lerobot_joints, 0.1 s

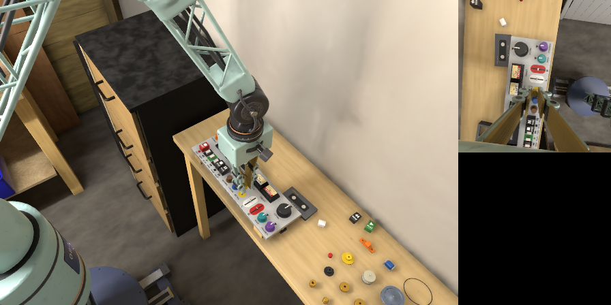R joints 14 35 119 0 25 -106, 669 -164 98, 1 0 -100, -100 -3 -1, 16. Torso joints 164. Base. Camera 331 -625 947, 33 54 -78, 84 -55 -2
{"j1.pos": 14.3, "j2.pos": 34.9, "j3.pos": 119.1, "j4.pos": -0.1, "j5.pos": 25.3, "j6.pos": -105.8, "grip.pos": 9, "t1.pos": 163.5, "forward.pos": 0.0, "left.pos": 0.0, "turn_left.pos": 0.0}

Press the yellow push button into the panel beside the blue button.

{"j1.pos": 14.2, "j2.pos": 35.4, "j3.pos": 119.6, "j4.pos": 0.6, "j5.pos": 25.1, "j6.pos": -106.3, "grip.pos": 5, "t1.pos": 163.5, "forward.pos": 0.0, "left.pos": 0.0, "turn_left.pos": 0.0}
